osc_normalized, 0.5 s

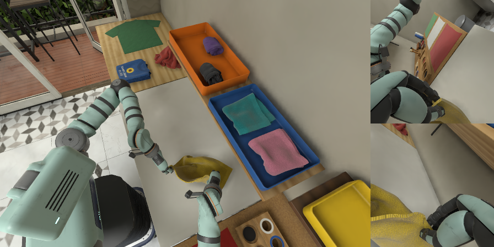R 586 -92 926, 11 9 -99, 74 66 14, 0, tips 16 35 103, 17 49 105, 3 47 104. L 428 31 927, 32 -5 -95, -23 96 -13, 0, tips 14 -34 104, 20 -48 105, 4 -46 104. Base. Camera 405 -198 1696, 21 46 -86, 92 -39 1

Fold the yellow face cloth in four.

[-0.005, 0.007, 0.002, 0.000, -0.008, 0.017, 1.00, 0.000, 0.000, 0.000, 0.000, 0.000, 0.000, 0.000, 0.000, 0.000, -0.013, 0.005, 0.003, 0.000, 0.000, 0.000, 1.00, 0.000, 0.000, 0.000, 0.000, 0.000, 0.000, 0.000, 0.000, 0.000, 0.000, 0.000, 0.000]
